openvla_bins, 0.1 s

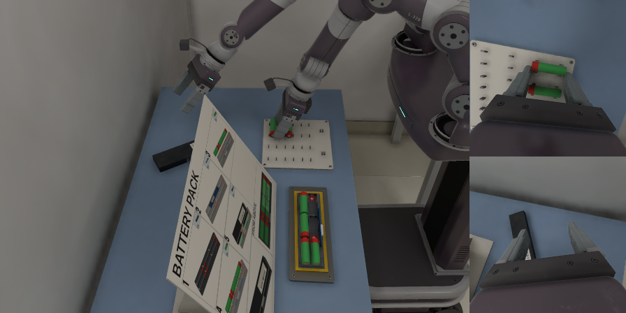R -144 -158 1283, -62 69 36, -33 -65 68, 78. L 127 -87 1328, -34 65 67, 8 -69 72, 64. Camera 896, -4 -71 -70

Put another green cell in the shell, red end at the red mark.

128 128 128 128 128 128 211 128 124 124 128 128 128 149
